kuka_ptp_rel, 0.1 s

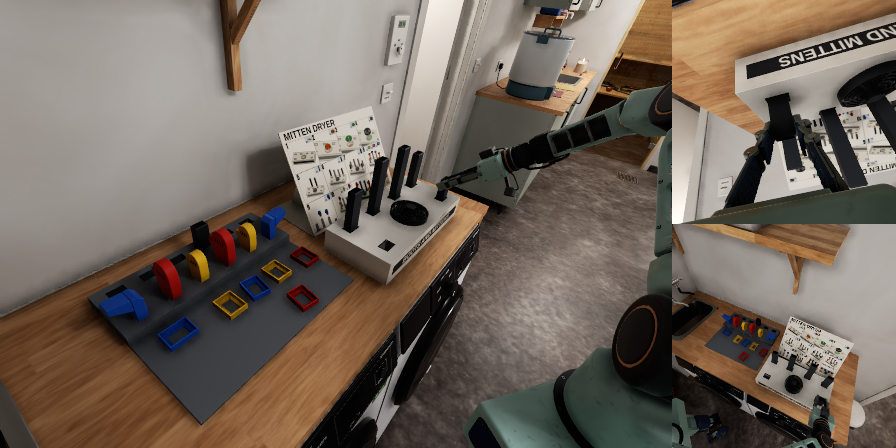R joints 44 54 22 78 45 39 -102, 713 -187 132, 62 42 -66, -57 82 -1, 33. Torso joints 424. Base. Camera -52 450 604, 76 -29 -58, -29 -95 9

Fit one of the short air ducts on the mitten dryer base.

PTP_REL {A1 -0.07, A2 0.43, A3 -0.02, A4 -0.28, A5 -0.04, A6 -0.07, A7 -0.09}
GRIP(0.0)
